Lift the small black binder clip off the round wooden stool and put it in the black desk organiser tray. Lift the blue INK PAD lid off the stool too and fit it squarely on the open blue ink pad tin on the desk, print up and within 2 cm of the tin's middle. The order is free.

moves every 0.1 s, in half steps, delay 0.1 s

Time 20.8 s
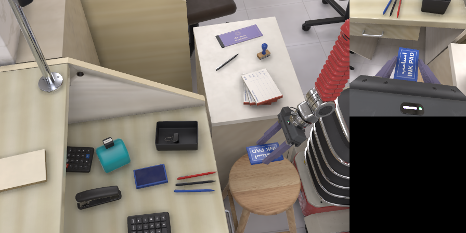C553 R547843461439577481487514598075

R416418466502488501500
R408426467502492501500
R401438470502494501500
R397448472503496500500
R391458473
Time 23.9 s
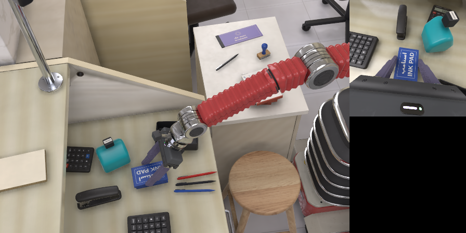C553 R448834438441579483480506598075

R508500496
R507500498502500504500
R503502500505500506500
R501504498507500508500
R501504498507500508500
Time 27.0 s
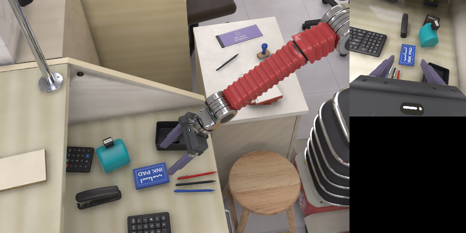C553 R466816441437577487480500598094

hold
hold
hold
hold
hold
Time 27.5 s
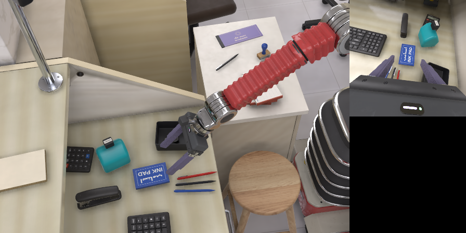C553 R466816441437577487480500598094

hold
hold
hold
hold
hold
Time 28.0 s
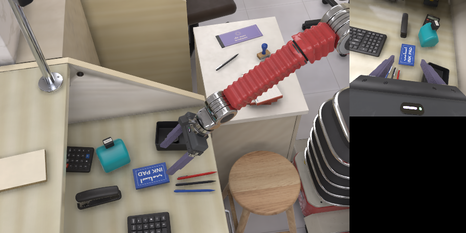C553 R466816441437577487480500598094

done
